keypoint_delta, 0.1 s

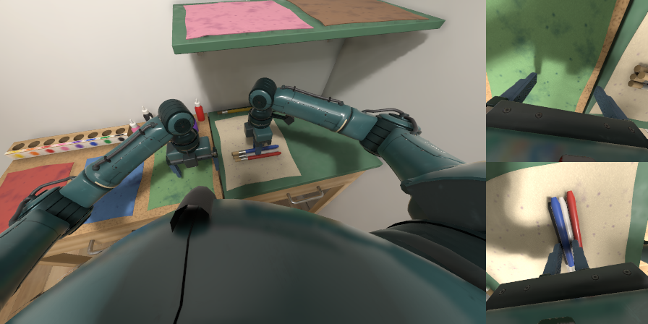R 50 439 378, 0 100 1, 21 1 -98, 21. L -145 439 286, 0 100 0, 97 0 22, 110. Base. Head -13 54. Camera 1269, 0 81 59, 100 0 0

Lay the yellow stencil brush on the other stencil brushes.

R500498500 L500500500
